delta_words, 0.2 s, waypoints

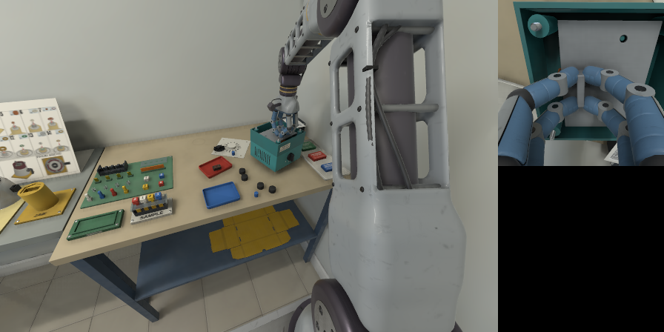R 136 352 654, 0 100 0, -65 0 76, 2, tips 18 -8 146, 18 9 146, -18 8 146, -18 -10 145. Base. Head -19 39. Camera 503, 0 63 78, 100 0 0

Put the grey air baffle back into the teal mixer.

R down 5 close 2t500521488i500469482m500470482r500528484
